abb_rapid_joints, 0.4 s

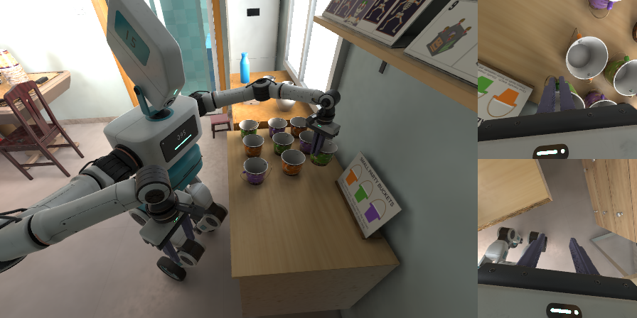R joints 142 66 -119 117 -64 98 48, 360 -310 232, 1 0 -100, 0 -100 0, 58. L joints 102 33 -98 49 -81 96 -99, 605 331 161, -1 -1 -100, -91 42 1, 10. Torso joints 267. Base. Camera 640 -482 799, -35 66 -67, 90 44 -4
T_ROB_R: MoveAbsJ [141.8,66.1,-118.9,117.0,-64.3,98.1,47.6], vmax, fine, tool0;
T_ROB_R: g_MoveTo 58.4;
T_ROB_L: MoveAbsJ [102.3,32.9,-97.9,48.5,-80.9,96.4,-99.4], vmax, fine, tool0;
T_ROB_L: g_MoveTo 9.9;
Set_torso [266.7];
Set_base [0.0,0.0,0.0];

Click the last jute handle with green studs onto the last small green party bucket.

T_ROB_R: MoveAbsJ [141.7,65.8,-118.9,116.9,-64.3,98.1,47.6], vmax, fine, tool0;
T_ROB_L: MoveAbsJ [95.8,32.1,-98.6,45.3,-82.6,89.7,-97.9], vmax, fine, tool0;
T_ROB_L: g_MoveTo 0.0;
